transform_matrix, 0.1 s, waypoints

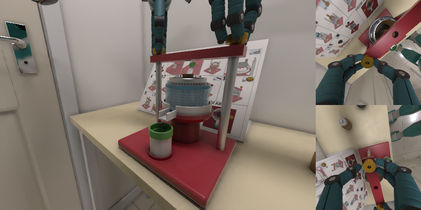R 426 71 235, 0 -1 -100, -95 33 0, 33, tips 0 -25 146, 12 24 147, -12 24 147. L 444 238 232, -1 2 -100, -83 -56 0, 19, tips 0 18 144, 12 -18 146, -12 -18 146. Base. Head 34 15. Camera 169 53 173, 80 55 -26, 56 -83 0
right matrix: -0.326 -0.945 -0.001 0.426 -0.945 0.326 -0.010 0.071 0.009 -0.002 -1.000 0.235; gripper: 0.033; thumb: 0.000 -0.025 0.146; index: 0.012 0.024 0.147; middle: -0.012 0.024 0.147
left matrix: 0.562 -0.827 -0.010 0.444 -0.827 -0.562 0.015 0.238 -0.018 -0.001 -1.000 0.232; gripper: 0.019; thumb: 0.000 0.018 0.144; index: 0.012 -0.018 0.146; middle: -0.012 -0.018 0.146
base: 0.000 0.000 0.000
head: 0.600 0.262

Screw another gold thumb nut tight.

right matrix: 0.324 -0.946 0.000 0.426 -0.946 -0.324 -0.006 0.072 0.006 0.002 -1.000 0.235; gripper: 0.022; thumb: 0.000 -0.019 0.146; index: 0.012 0.019 0.147; middle: -0.012 0.019 0.147
left matrix: -0.093 -0.996 -0.008 0.445 -0.996 0.093 0.009 0.239 -0.008 0.008 -1.000 0.234; gripper: 0.005; thumb: 0.000 -0.004 0.133; index: 0.012 0.000 0.139; middle: -0.012 0.001 0.139
head: 0.597 0.261
